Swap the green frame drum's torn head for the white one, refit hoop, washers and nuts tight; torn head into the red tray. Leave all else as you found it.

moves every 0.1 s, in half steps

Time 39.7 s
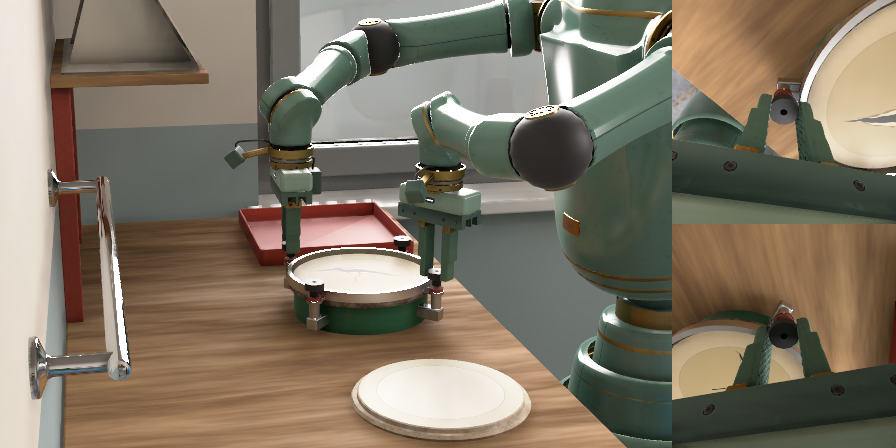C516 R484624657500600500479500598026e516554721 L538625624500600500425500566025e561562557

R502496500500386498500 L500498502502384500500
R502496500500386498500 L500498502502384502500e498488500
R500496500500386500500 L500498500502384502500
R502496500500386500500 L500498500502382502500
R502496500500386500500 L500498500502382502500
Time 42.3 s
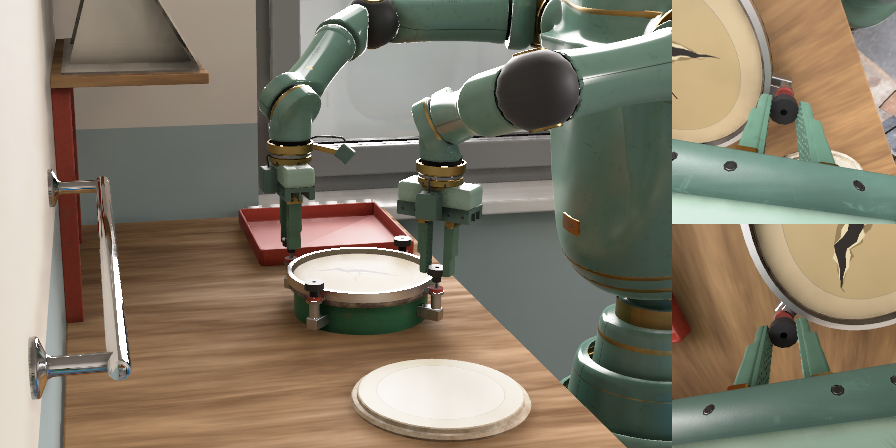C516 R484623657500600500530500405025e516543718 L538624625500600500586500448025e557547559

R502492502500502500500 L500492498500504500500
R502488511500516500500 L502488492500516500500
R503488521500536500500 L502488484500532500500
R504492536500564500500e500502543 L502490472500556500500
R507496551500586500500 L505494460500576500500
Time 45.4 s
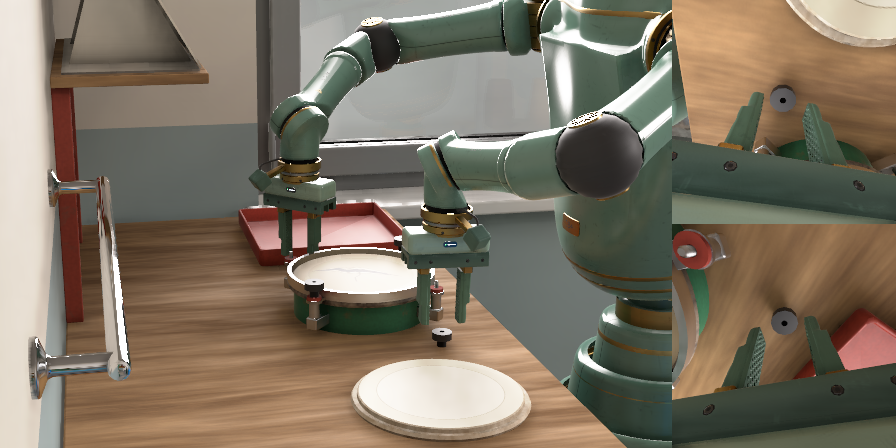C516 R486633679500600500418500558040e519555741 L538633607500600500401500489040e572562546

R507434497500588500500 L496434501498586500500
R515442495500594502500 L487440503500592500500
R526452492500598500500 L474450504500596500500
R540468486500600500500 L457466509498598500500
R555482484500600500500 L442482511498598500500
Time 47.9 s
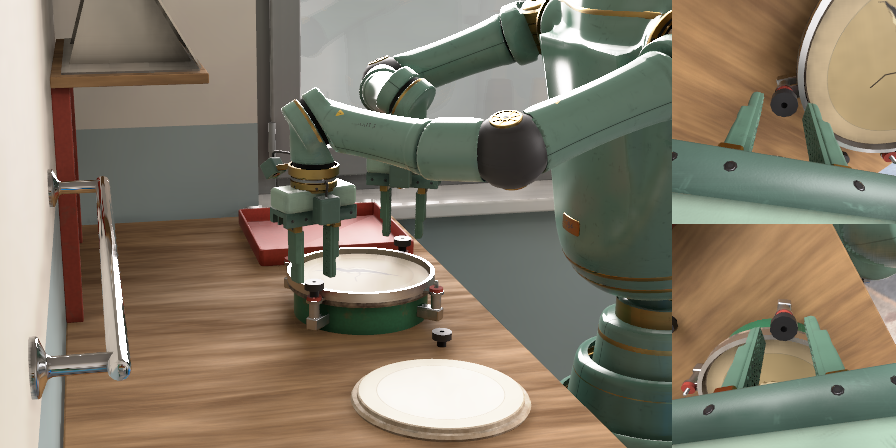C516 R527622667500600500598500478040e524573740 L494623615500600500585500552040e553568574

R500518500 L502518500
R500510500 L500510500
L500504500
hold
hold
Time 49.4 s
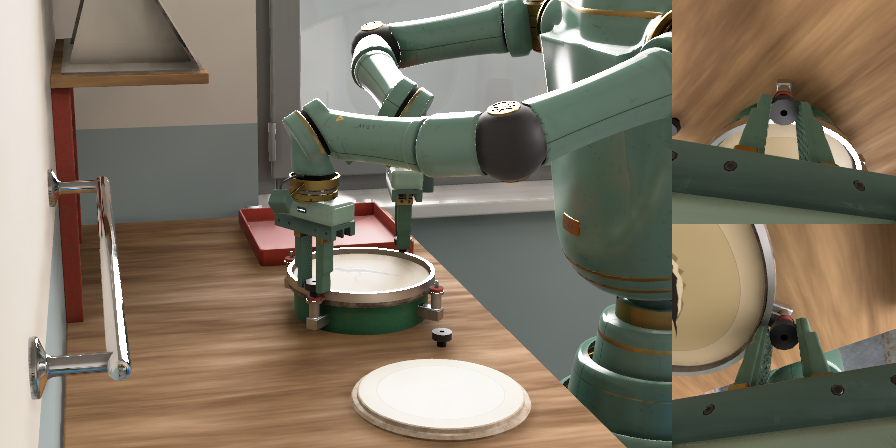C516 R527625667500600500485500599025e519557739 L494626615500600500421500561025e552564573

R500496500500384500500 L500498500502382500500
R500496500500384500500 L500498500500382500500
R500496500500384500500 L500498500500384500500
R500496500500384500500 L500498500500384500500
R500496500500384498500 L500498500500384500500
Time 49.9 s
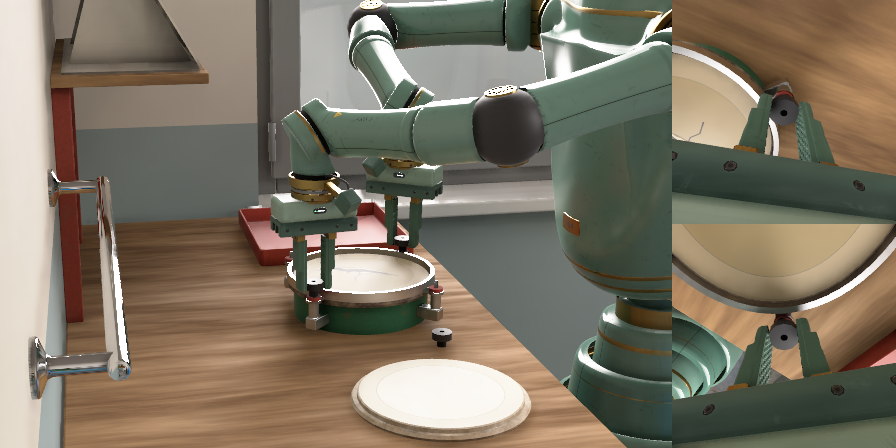C516 R527625667500600500408500540025e517547736 L494626615500600500406500466025e551559573

R500496500500384498500 L500498500502382500500
R500498500500382500500 L500498500502382502500
R500498500500382500500 L500498500500384502500e496476499
R502496500500382498500 L502498500502382500500
R500496500500382500500 L500498500502382500500
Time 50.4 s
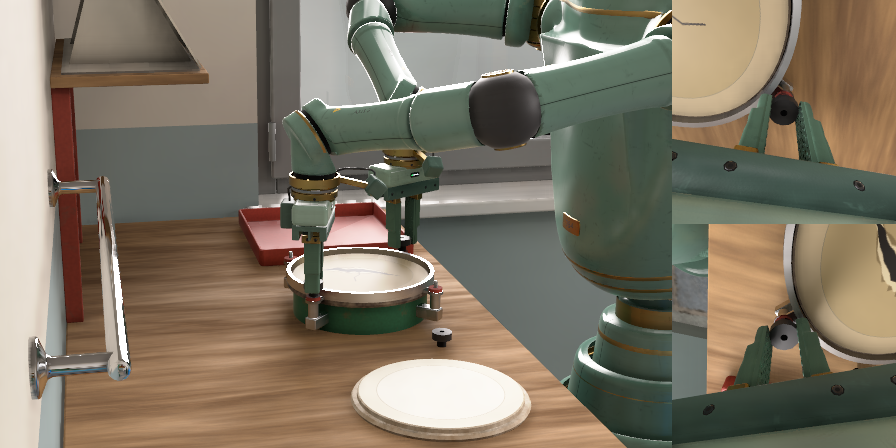C516 R527625667500600500424500435025e516538732 L494626615500600500490500401025e550554573

R502496500500384500500 L500498500502384500500
R500496500500384500500 L500498500502382500500
R500496500500384500500 L502498500502384500500
R500496500500384500500 L502498500502384502500e495474503
R502496498500382500500 L502498500502382502500
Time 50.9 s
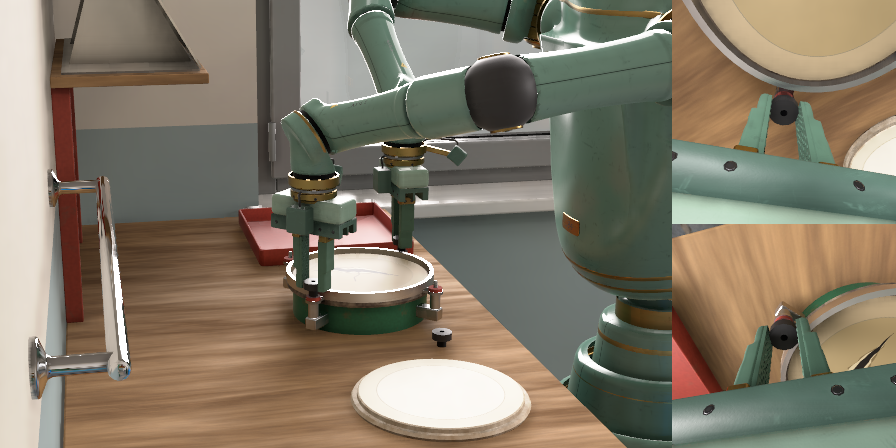C516 R527625668500600500535500406025e517531728 L494626615500600500590500457025e549549574

R502496498500390500500 L502498500500390502500
R500496498500434500500 L502498500500434500500
R500496500500476500500 L500498500500476502500
hold
hold
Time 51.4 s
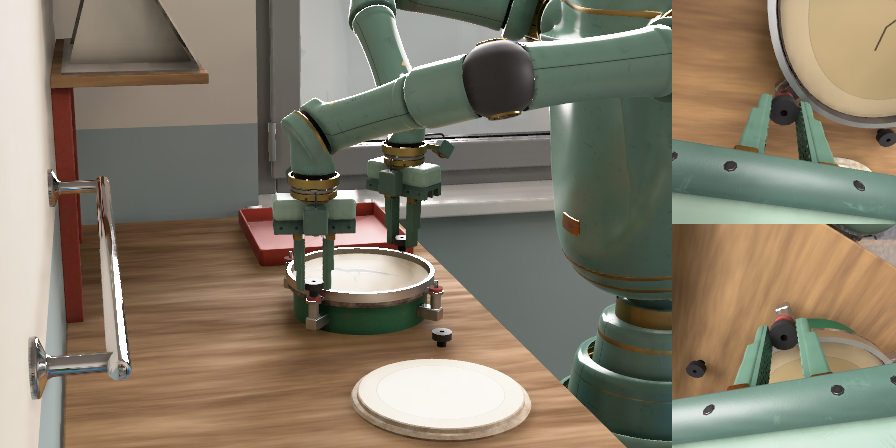C516 R527625668500600500578500437025e517528726 L494626615500600500600500509025e548546575

hold
R500496498500550500512 L502498500500550502512
R502496498500600500500 L502498500500600502500
R502500500500616500500 L500498500500618500500
R502502502500616500500 L500500500498618500500
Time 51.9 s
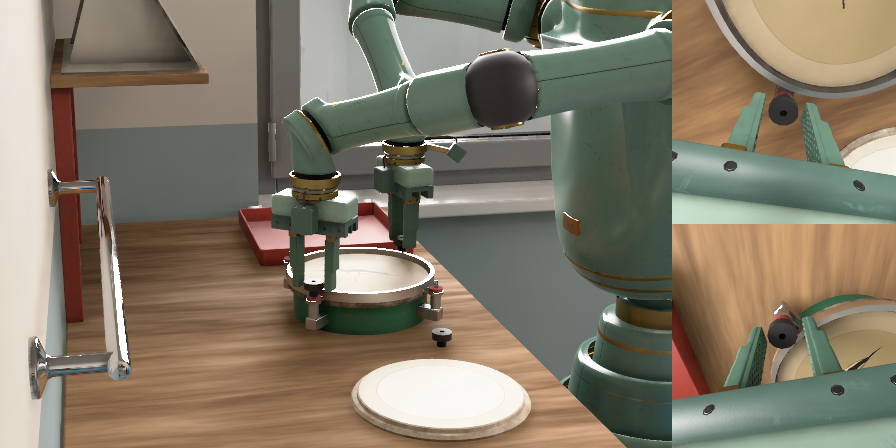C516 R527625667500600500529500404037e517531728 L494626615500600500587500451037e549550574

R502500502500616500500 L500500500498616502500
R502498500500618500500 L500498500500616500500
R502500500500618502500 L502500498500616500500e503514497
R500500500500616502500 L502500500498616500500
R500500500500614500500 L502500500498616500500
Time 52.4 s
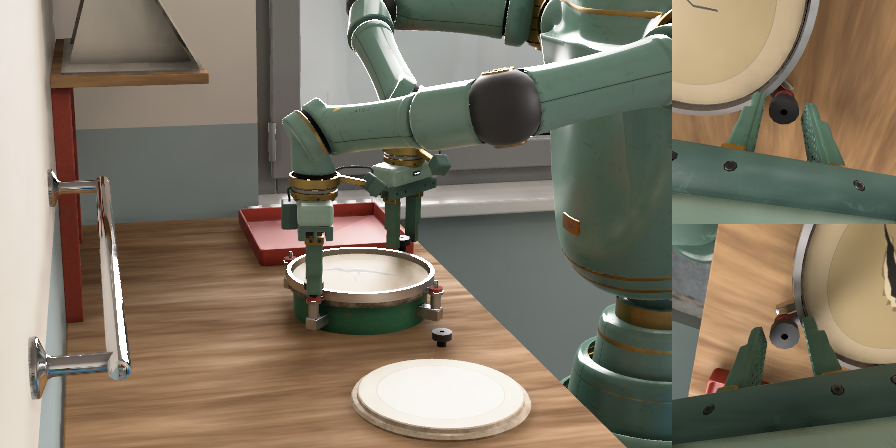C516 R527625667500600500427500432037e516539732 L494626615500600500494500400037e550554573

R502500500500616500500 L500498500500618500500
R502500500500618500500 L500498500500616500500
R502500500500618502500 L502498500500616500500
R502500500502616502500 L502500500498618502500
R502500500500616500500 L500500500498618502500
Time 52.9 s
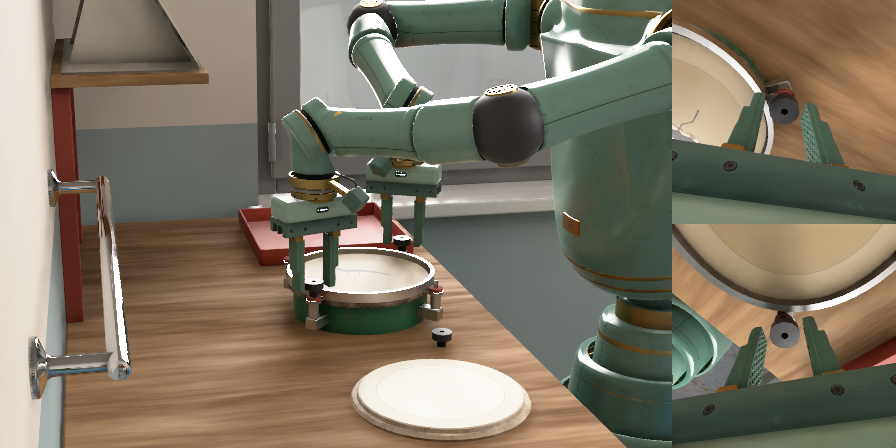C516 R527625668500600500407500537037e517548736 L494626615500600500407500462037e551560572

R500500500500616500500 L502500500500616500500
R500500500500618500500 L500498500500616500500
R500498500500616502500 L500500500498616500500e502508502
R502498500502618502500 L502500500498618502500
R502500500502616500500 L502498500500618502500
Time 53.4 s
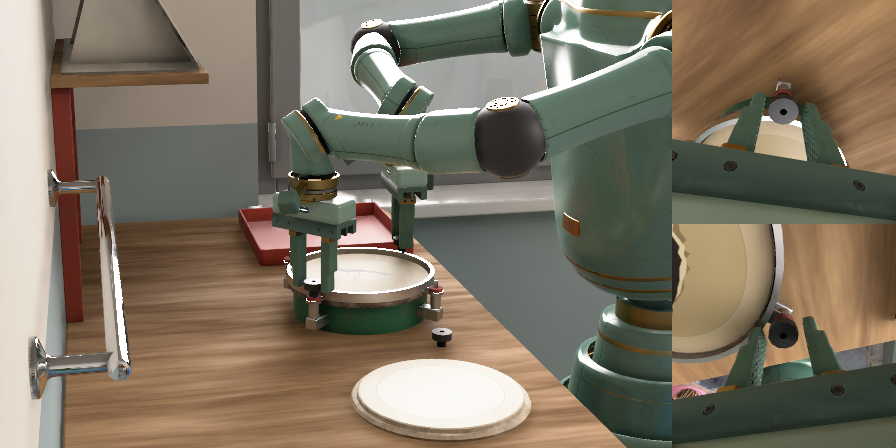C516 R527625668500600500481500598037e519558739 L494626615500600500418500558037e552564573

R502500498500616500500 L500498500500616500500
R502500500500616502500 L500500500498616500500
R502500500500616502500 L502500500498616500500
R500500500500618500500 L502498500500618500500
R500500500500610500500 L500498500500610500500
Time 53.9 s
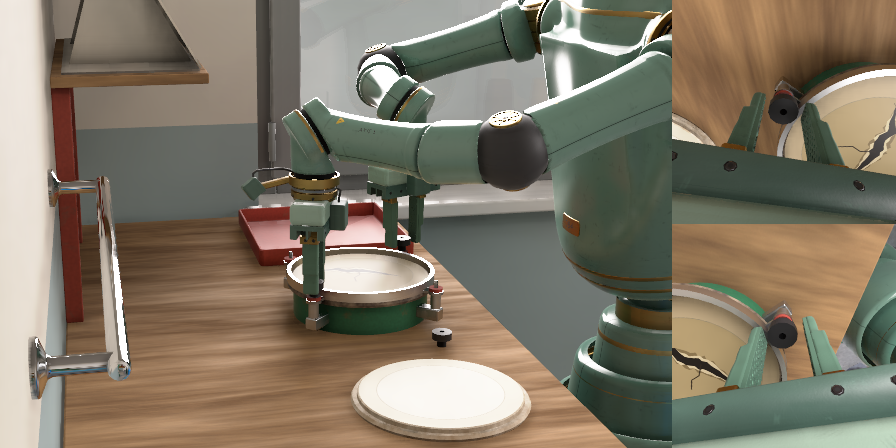C516 R527625667500600500580500560037e522569740 L494626615500600500516500599037e553568574

R502500500502568500500 L500500500500568500500
hold
hold
L502500498500500500500
hold
L502498500
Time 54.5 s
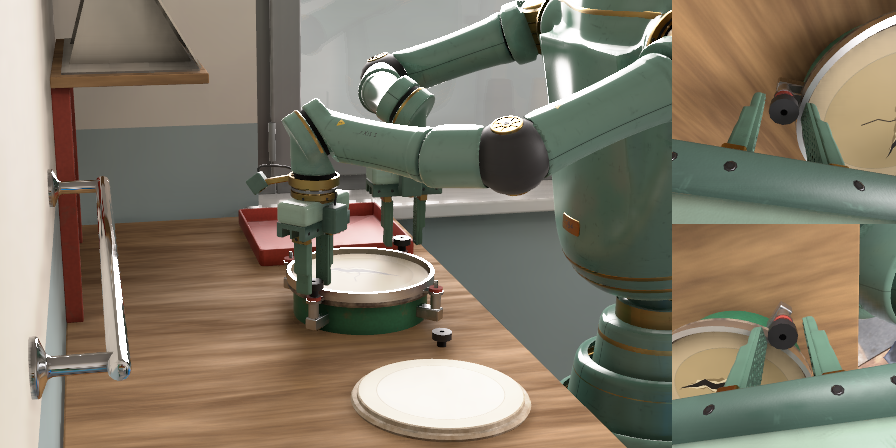C516 R527625668500600500597500523037e523571740 L494626615500600500555500584037e553569574

R500500500500492500485 L500498500500492500485
R500500500500450500500 L500498500500450500500
R502498500500406500500 L502498500500406500500
R502498500500386500500 L500498500500386502500e497482495
R502498500500384498493 L500498500500384500500
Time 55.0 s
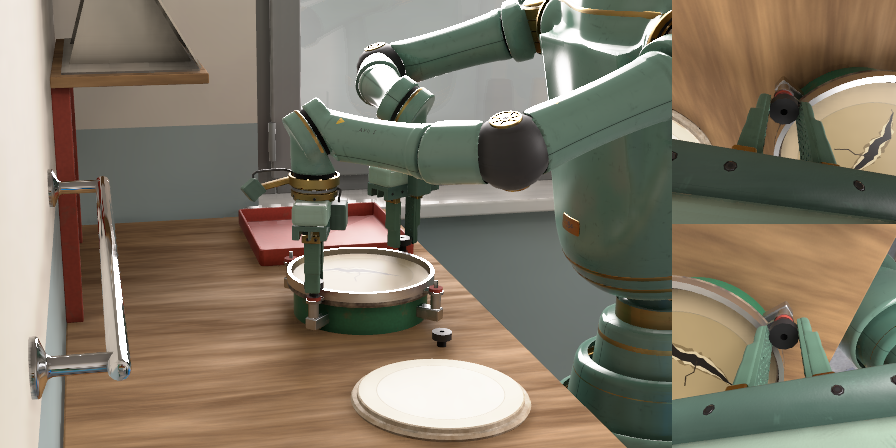C516 R527625667500600500576500565026e521566740 L494626615500600500510500600027e553567574

R502498500500382498504 L500498500500382500493
R502498500500384498500 L500498500500384500500
R502498500500384500500 L500498500500384500504
R502498500500384500500 L500498500500382500500
R500498500500384500500 L500498500500382500500
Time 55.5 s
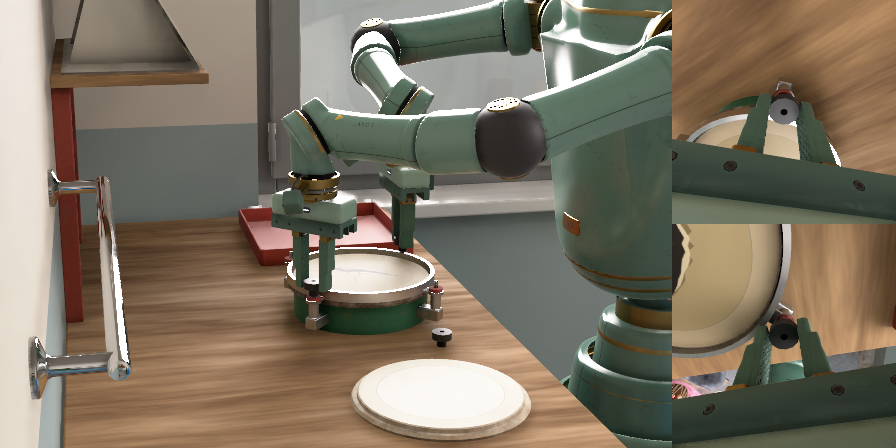C516 R527625667500600500463500593026e518555738 L494626615500600500409500542027e552563573

R500498500500384500500 L500498500500384500500e497478495
R500498502500384500500 L502498500500384500500
R500498502500384500500 L502498500500384500500
R500498500500384500500 L500498500502382502500
R500498500500382500500 L500498500502382502500
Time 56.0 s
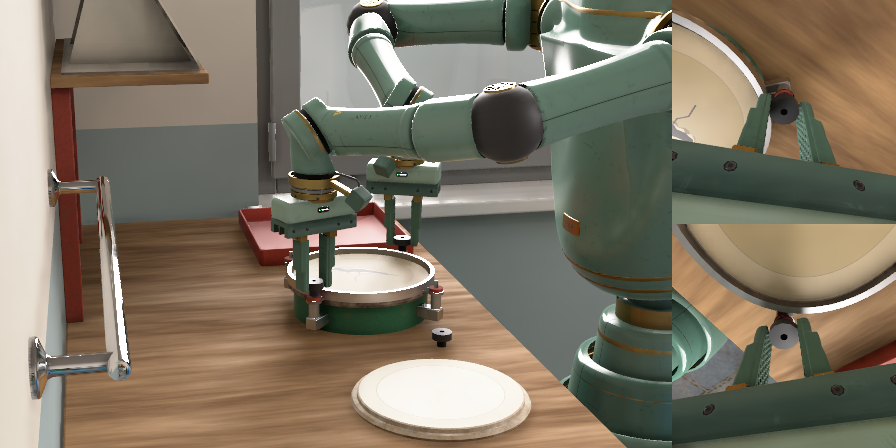C516 R527625667500600500400500508026e517546735 L494626615500600500423500437027e551558573

R500498500500382500500 L500498500500384500500
R500498500500384500500 L500498500500384500500
R500498500500384500500 L500498500502382500500
R500498500500384500500 L502498500502384500500e496476501
R500498500500382500500 L502498500502384500500
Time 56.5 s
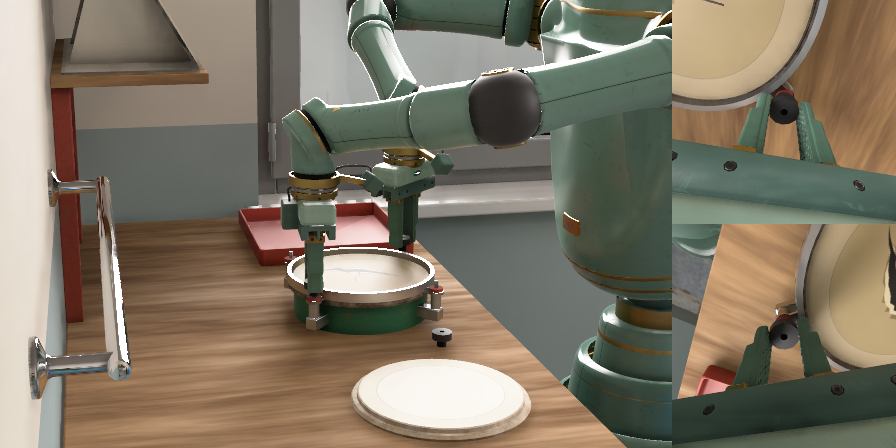C516 R527625667500600500440500420026e516537732 L494626615500600500512500401027e550553573

R500498500500382500500 L502498502502382500500
R500498500500384500500 L500498502502384500500
R500496500500384500500 L500498502502384500500
R500496498500384500500 L500498502502384502500
R500496498500390500500 L502498502502390502500
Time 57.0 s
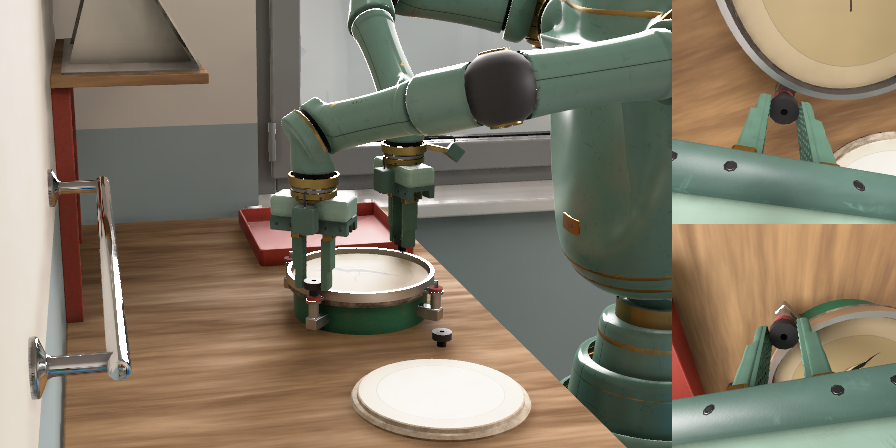C516 R527625668500600500555500417026e517530727 L494626615500600500598500478027e549548574

R500496500500432502500 L502498502502432500500
R500496500500478502500 L502498502500478500500
hold
R500496498500500500500
hold
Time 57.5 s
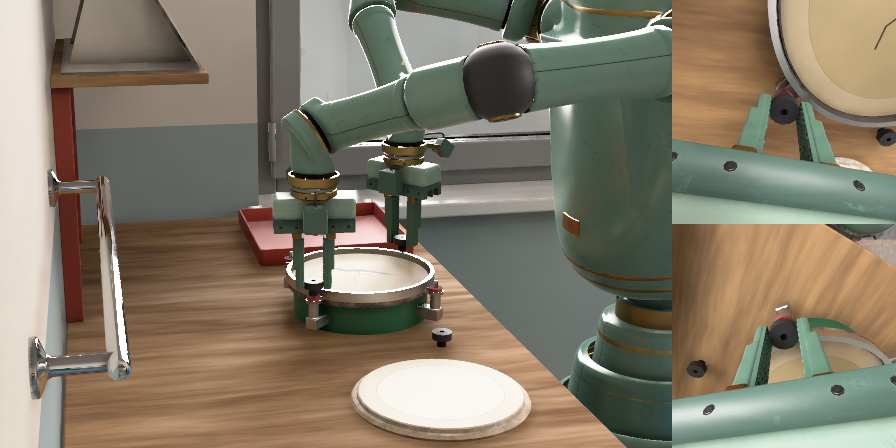C516 R527625668500600500578500437026e517528726 L494626615500600500600500509027e549547575

hold
R500498498500550502510 L502498500500550500510
R500498500500600502500 L502498500500600500500e503512495
R502498500500616500500e497518512 L502498500500616500500
R502500500500618500500 L500500500500618500500
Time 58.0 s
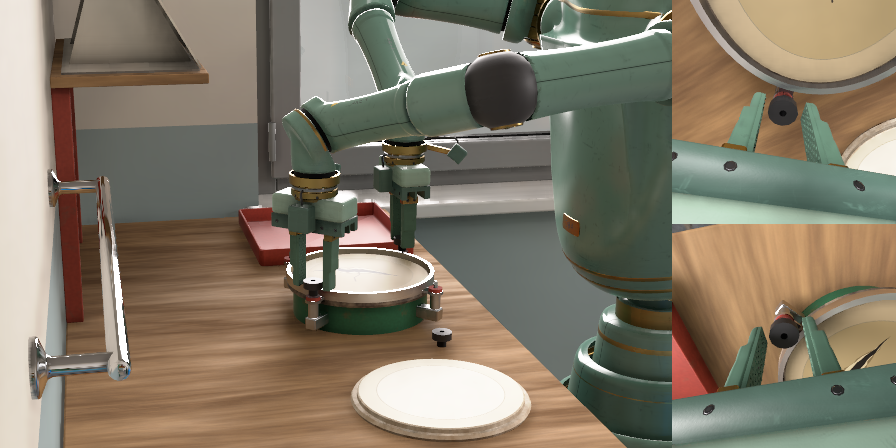C516 R527625667500600500519500402036e517531728 L494626615500600500581500442037e549549574

R502500500500616500500 L500500498500616502500
R502500502500616500500 L500500498498616502500
R500498500500618502500 L500498500498618500500
R500500500500616502500 L502500500498616500500
R502500500500618500500 L502500500500616500500
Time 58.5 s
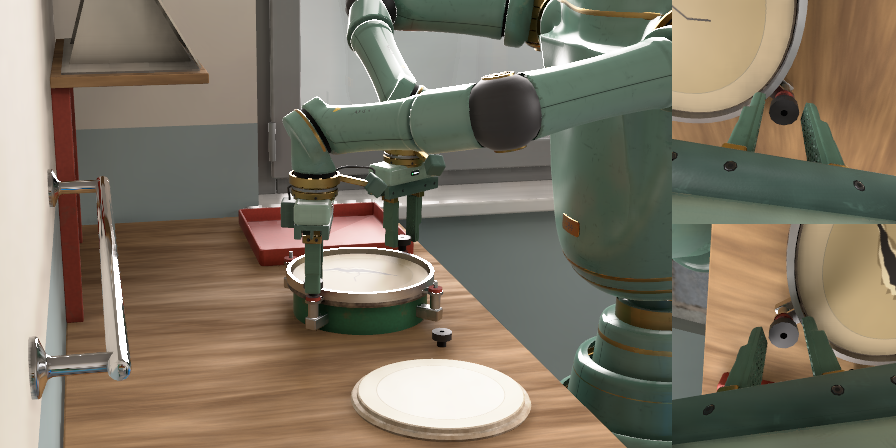C516 R527625668500600500419500441036e516538732 L494626615500600500483500401037e550555572

R502500500500618500500 L500498500500618500500e504512501
R500500500500616502500 L500500498498618500500
R502500500500616502500 L502500500498616500500
R502500500500616500500 L502500500498616500500
R500500500500616500500 L500498500500616502500
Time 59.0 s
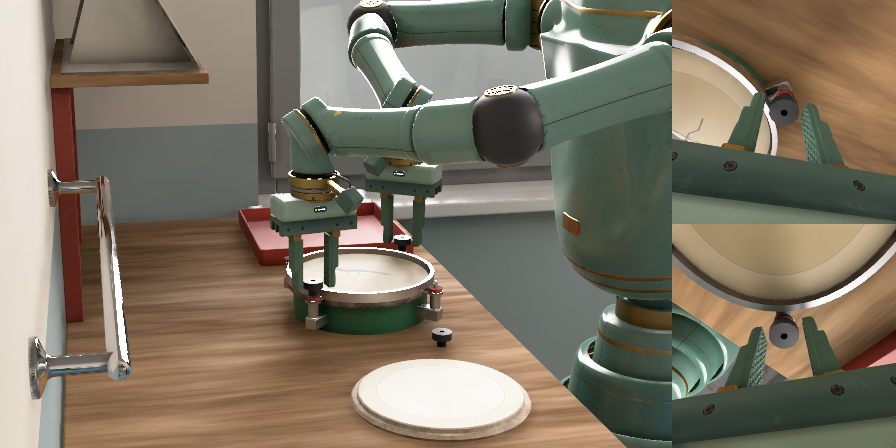C516 R527625667500600500412500547036e517547736 L494626615500600500404500472037e551560573

R502500500500616500500 L502500500500616500500
R502500500500618502500 L502498500498618500500
R500500500502618502500 L500498500498618500500
R500500500502616500500 L500500500500618500500
R502498500500616500500 L502500500500616500500e504510499
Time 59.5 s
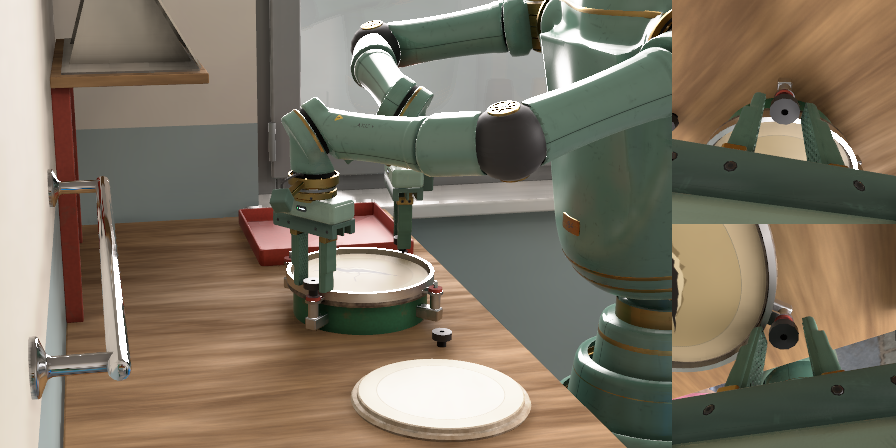C516 R527625667500600500503500600036e519557739 L494626615500600500433500574037e552564573

R502498500500616502500 L502498500500616502500
R502500500500616502500 L500498500500618502500
R502500500500616500500 L500500500500616500500
R502500500500616500500 L500500500500616500500
R500500500500608500500 L502500500500610500500
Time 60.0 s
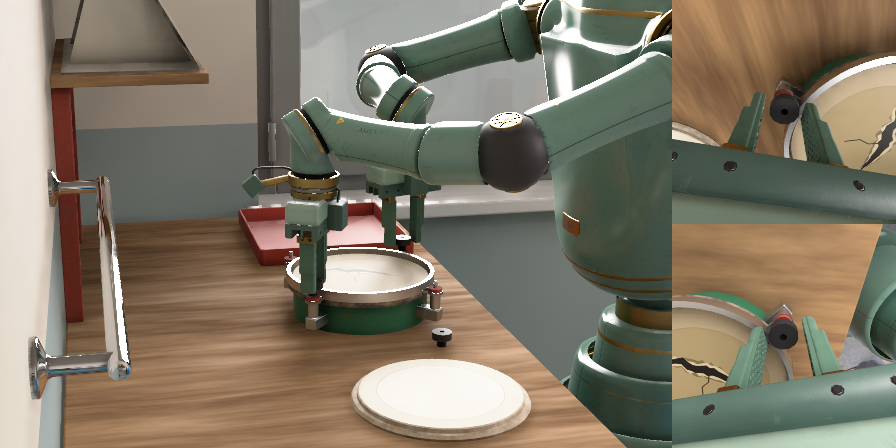C516 R527625668500600500591500541036e522568740 L494626615500600500537500593037e553568574

R500500500502566500500 L502500500498568500500
R502500500502524500500
hold
hold
R500498500500448500485 L502498500502450500485
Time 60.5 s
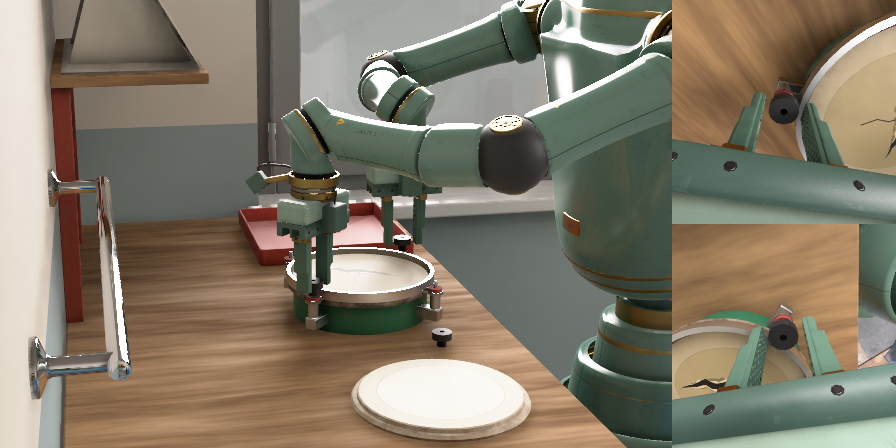C516 R527625668500600500596500527036e523570740 L494626615500600500550500586036e553569575

R500498500500400500500 L502498500502400500500
R500498500498384500500 L502498500500384500500
R502498500498384500500 L500498500500384500500e495480495
R502498500500384500500 L500498500500384500493
R502498500500382500495 L500498500500382500504
